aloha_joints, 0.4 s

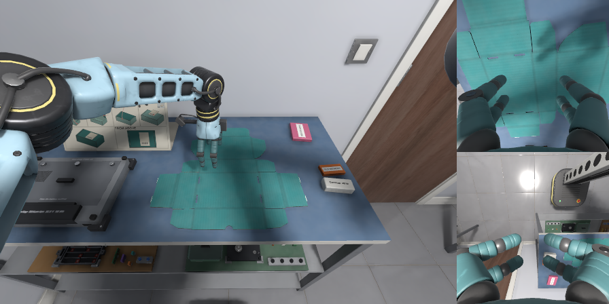R joints 132 -11 63 111 38 100 -26, 153 -484 1213, 0 0 -100, 0 100 0, 28, tips 19 -22 109, 19 22 109, -19 22 109, -19 -22 109. L joints 113 7 -127 66 -53 72 39, 554 52 960, -1 0 -100, 99 -11 -1, 81, tips 19 49 131, 19 -48 131, -19 -48 131, -19 48 131. Torso joints 677. Base. Head 0 45. Camera 135 -1 1379, 71 0 -71, 0 -100 0
[1.979, 0.118, -2.213, 1.145, -0.925, 1.263, 0.672, 0.72, 0.019, 0.049, 0.131, 0.019, -0.048, 0.131, -0.019, -0.048, 0.131, -0.019, 0.048, 0.131, 2.310, -0.186, 1.103, 1.940, 0.660, 1.749, -0.454, 0.25, 0.019, -0.022, 0.109, 0.019, 0.022, 0.109, -0.019, 0.022, 0.109, -0.019, -0.022, 0.109, 0.677, 0.000, 0.000, 0.000, -0.001, 0.784]

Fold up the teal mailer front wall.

[1.907, 0.127, -2.209, 1.089, -0.973, 1.243, 0.754, 0.73, 0.019, 0.048, 0.130, 0.019, -0.049, 0.131, -0.019, -0.049, 0.131, -0.019, 0.049, 0.131, 2.310, -0.185, 1.103, 1.940, 0.659, 1.748, -0.455, 0.25, 0.019, -0.022, 0.109, 0.019, 0.022, 0.110, -0.019, 0.022, 0.110, -0.019, -0.022, 0.110, 0.677, 0.000, 0.000, 0.000, -0.003, 0.783]
